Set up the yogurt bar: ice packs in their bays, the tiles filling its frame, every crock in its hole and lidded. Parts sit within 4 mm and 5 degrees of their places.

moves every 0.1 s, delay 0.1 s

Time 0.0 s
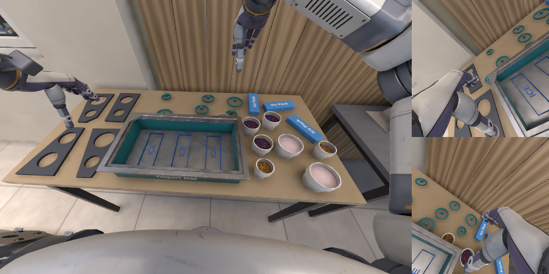C552 R526545362500600500507500600096t515488623i521606624m504606625r487607622l472604602e594527304 L411566328500600500493500400096t515512623i521394624m504394625r487393622l472396602e362562253

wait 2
Ri501500500r500489501l500498501
Ri502500500m501500500r500458494l502476507
Rm502500500r502437467l506446496
Rm502500500r503451448l507440468
Ri501500500l504464455
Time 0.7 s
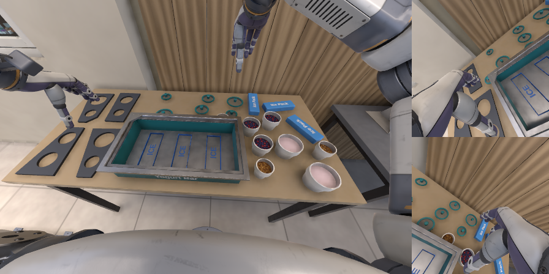C552 R526545362500600500507500600096t515488623i523606624m506606625r489542589l477548596e594527304 L411566328500600500493500400096t515512623i521394624m504394625r487393622l472396602e362562252

Rl501491466
Rl500501487
Rt500501500i500499500m500499500r500501495l501501494
R507505500500502500500t500512501i500485501m500488500
R519514501500506499500i500485501
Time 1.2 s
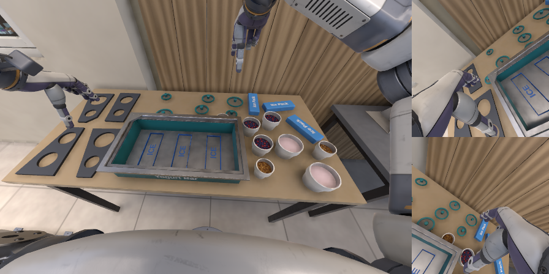C552 R526546362500600500508500600095t515492624i524600625m506602625r490540567l479539560e595528304 L411566328500600500493500400096t515512623i521394624m504394625r487393622l472396602e362562252

R532524502500510498500t500513501i500489500m500488500
R542530503500512498500t500505500i500497500m500495500
R547534503499514498500t500501500m501500500
R548535502499515498500t500508500i500496500m500497500r500500499l500500499e526516486
R547535502499515497500t500502500i500499500m500499500r500501500l499500500e524513485
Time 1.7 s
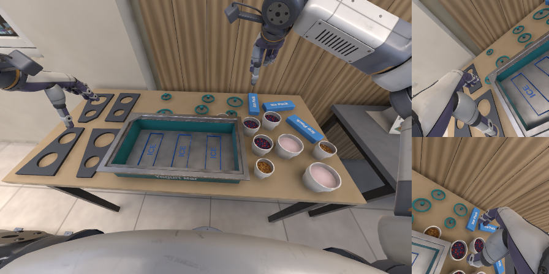C552 R547561363503600499529500596071t515504624i524588625m507592625r490540566l479539559e607536298 L411566328500600500493500400096t515512623i521394624m504394625r487393622l472396602e361562252

R548535502499514497500t500509500i500496500m500495500r500500499l500500499
R548535503499514498500t500498500i500502500m500499500r500500501l500500501
R548535503499515498500t500497500
R547535503499515497500
R548535503499515497500
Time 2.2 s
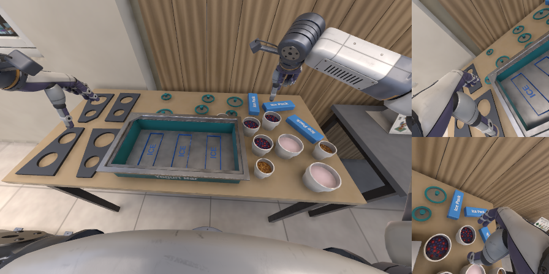C552 R572579364507600496553500585069t515505625i524589625m506589625r490540567l479539560e618544291 L411566328500600500493500400096t515512623i521394624m504394625r487393622l472396602e361562252

R548535503499514498500e514511486
R548535503498514498500r500500499
R548535502498514498500
R548535503498515498500
R548535503499515498500
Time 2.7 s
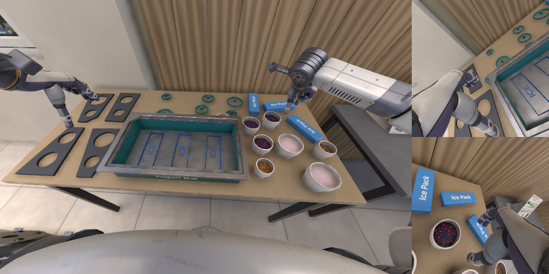C552 R597597366508599491573501569070t515505625i524589625m506589625r490540566l479539560e623551285 L411565328500600500493500400096t515512623i521394624m504394625r487393622l472396602e361562252

R548535503499515498500
R548535502498514498500e502511497
R548534503498514498500e500509499
R540529503499512499500
R531523502499510499500
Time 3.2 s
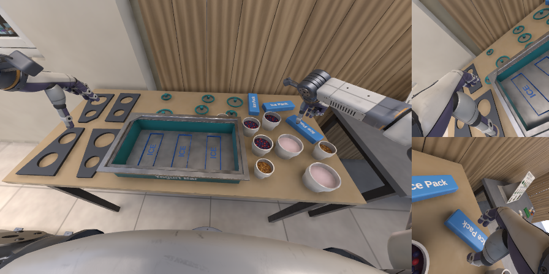C552 R621615367508599485587500549070t515505625i524589625m506589625r490540566l479539560e624557283 L411566328500600500493500400096t515512623i521394624m504394625r487393622l472396602e362563253

R518513501499506499500
R507505500
hold
R500500500
hold
R500507500
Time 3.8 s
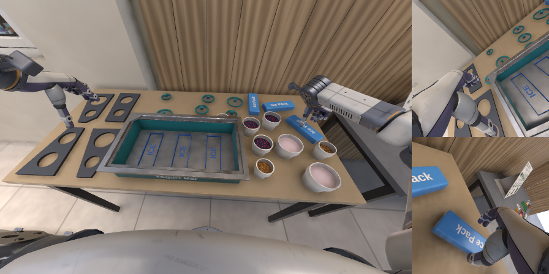C552 R625618367508598484590500544070t515505625i524589625m506589625r490540566l479539560e624559284 L411566328500600500493500400096t515512623i521394624m504394625r487393622l472396602e362563253

R500517499501500500500t500501500i500499500m500499500
R500522499t500511500i500488500m500488500
R500520499
R500513500t500505500i500495500m500497500
R500506500t500505500m500500499r500500499l500500499
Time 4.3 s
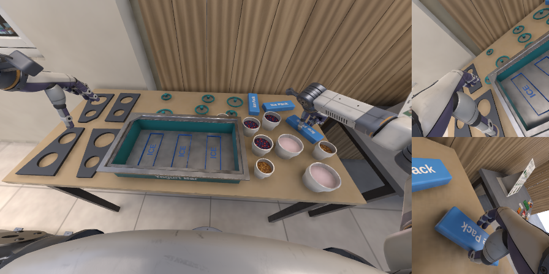C552 R625626366508599485590500544053t515512625i524580626m506580626r490540566l479539560e623562284 L411566328500600500493500400096t515512623i521394624m504394625r487393622l472396602e362562253

Rt501517498i499495499m500494498r500500497l501500497
Rt502527495i499488498m500488497
Rr500500497l501500497
Rt502528494i499483498m499484497r500500497
Rr500500497l500500498
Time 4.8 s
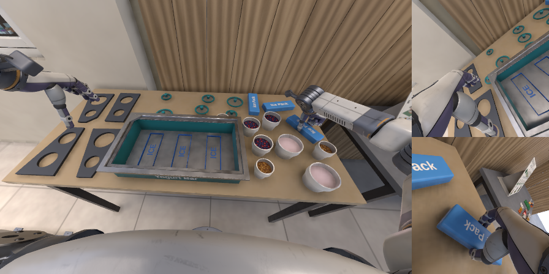C552 R626627366508599485590500544051t515515624i524580625m507580625r490540562l479539556e623562284 L411566328500600500493500400096t515512623i521394624m504394625r487393622l472396602e362563253

R500492500r500500497l500500498
R499479500t502529493r500500497l500501498
R493464498500501500500e503483499
R484455495500502500500t502527494i499486497m500486496r500501498l500501498
R472455491500503500500t502526495i499486498m500487497l500501498
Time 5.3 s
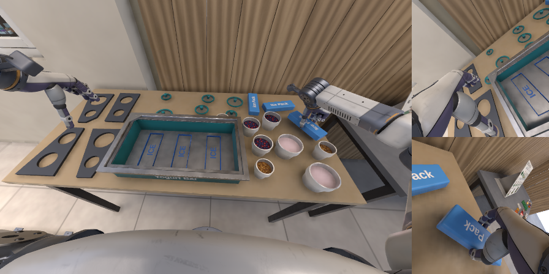C552 R623616365508599485590500543050t515514624i524579625m506579625r491540558l479540553e624557283 L411566328500600500493500400096t515512623i521394624m504394625r487393622l472396602e361563252

R462460489500505500500t502524495i499487498
R455470486500506500500i499488498m500488497r499501499l500501499
R451477485500506500500t501522496m499489497e489492514
R448484484499506500500r499501499e487488516
R447488484499507500500r500502499e483480518 Le500499500
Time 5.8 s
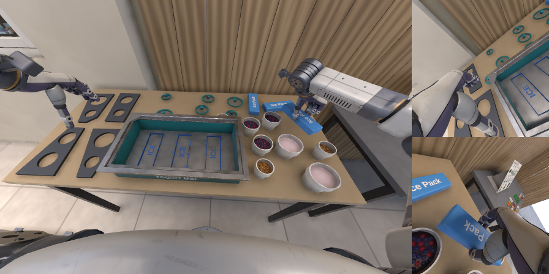C552 R600601359506599485594499534051t515514624i524579625m506579625r490541556l478542551e620552288 L411566328500600500493500400096t515512623i521394624m504394625r487393622l472396602e361562252

R446491484499507501500e479473520
R447492484500507501500t501524495e476471520
R447492484500507500500e473471520
R447494483499507500500t501526495i499487498m500488497e469471520
R447494484499507500500t501527494i499486498m500487497e465469519
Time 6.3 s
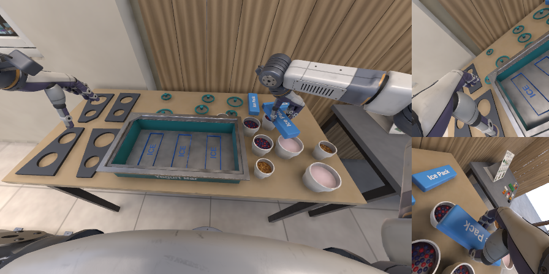C552 R573597350504599484597499522050t515514624i524579625m506579625r490543556l478542551e608538298 L411566328500600500493500400096t515512623i521394624m504394625r487393622l472396602e361562252

R446494483500507501500t501528494e461466517
R445494483500507501500e455465516
R446496483500507500500t502527495e452469514
R447499484499507500500e455483514
R447501484499507501500t502526495i499487498e458496514
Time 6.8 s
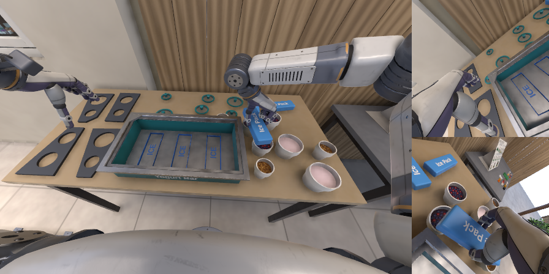C552 R546595342503599484599499510050t515514624i524579625m506579625r490543556l478542551e586523306 L411566328500600500493500400096t515512623i521394624m504394625r487393622l472396602e362562253

R447505484500507501500t501525495i499488498m500488497e460504514
R447509484500507500500t501524495e458508513
R450514485500506500500t501523496m500489498
R452521485500506501500
R460530487500505501500t501524496
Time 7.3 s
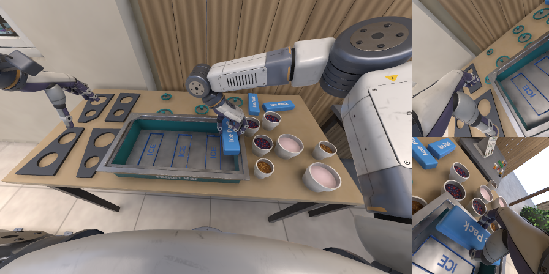C552 R519601334500599484600500498051t515514624i524579625m506579625r490543556l478542551e565528313 L411566328500600500493500400096t515512623i521394624m504394625r487393622l472396602e362562253

R468539490500504500500
R480539494500503500500
R490531497e491530505
R497519499e501523503
R500508499e503510501
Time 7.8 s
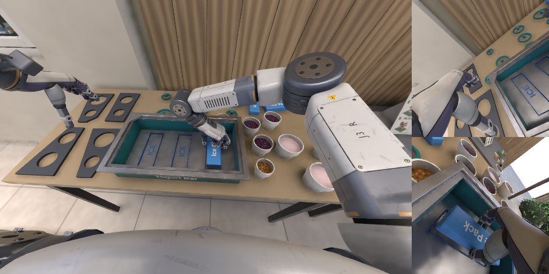C552 R510618331500599483600499494051t515513624i524579625m506579625r490543556l478542551e556542316 L411566328500600500493500400096t515512623i521394624m504394625r487393622l472396602e362562252

hold
hold
R500499500
R501502500
R501505500500501500500
